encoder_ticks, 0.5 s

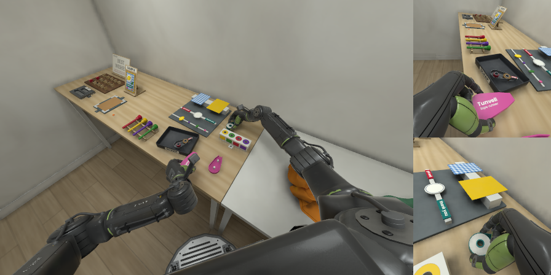R joints 45 35 -33 54 67 -46 11, 654 -315 818, 8 46 -89, 99 -16 0, 26, tips 15 18 124, 15 74 125, 6 44 67, -10 40 59, -21 40 53. L joints 38 17 -80 119 -14 -102 137, 421 -22 877, 49 -48 -73, -70 -71 1, 31, tips 15 -15 124, 14 -77 125, 6 -45 62, -10 -43 56, -22 -41 51. Torso joints 429. Base. Camera 99 -22 1396, 64 -17 -75, -26 -97 0
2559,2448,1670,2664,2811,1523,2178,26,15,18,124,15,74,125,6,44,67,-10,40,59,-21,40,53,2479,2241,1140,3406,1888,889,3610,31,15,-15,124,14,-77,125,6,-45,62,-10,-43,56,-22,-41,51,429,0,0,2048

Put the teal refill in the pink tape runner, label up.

2558,2450,1670,2671,2809,1521,2184,11,16,30,122,16,62,123,6,45,63,-11,42,56,-21,41,51,2479,2241,1140,3406,1888,889,3610,16,16,-39,119,18,-53,120,6,-45,62,-10,-44,56,-21,-41,51,429,0,0,2048
